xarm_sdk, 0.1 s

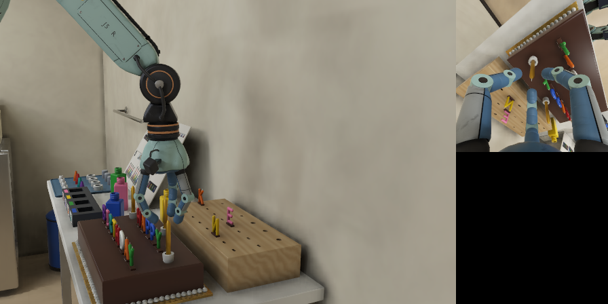R 419 -136 165, 4 -1 -100, -47 88 -3, 36, tips 0 -26 146, 22 13 147, -22 13 146. Base. Camera 175 -924 433, 42 89 -17, 91 -42 2
arm.set_servo_cartesian([418.8, -136.3, 165.0, -178.5, 1.7, -152.2])
arm.set_gripper_position(215)
arm.move_thumb(0.0, -26.4, 146.5)
arm.move_index(22.4, 12.8, 146.6)
arm.move_middle(-22.3, 12.6, 146.4)
base.move(0.0, 0.0, 0.0)

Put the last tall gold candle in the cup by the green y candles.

arm.set_servo_cartesian([414.1, -128.3, 203.0, -178.9, 2.7, -156.2])
arm.set_gripper_position(384)
arm.move_thumb(0.0, -43.4, 146.5)
arm.move_index(37.4, 21.8, 146.6)
arm.move_middle(-37.3, 21.6, 146.4)
base.move(0.0, -0.1, 0.0)
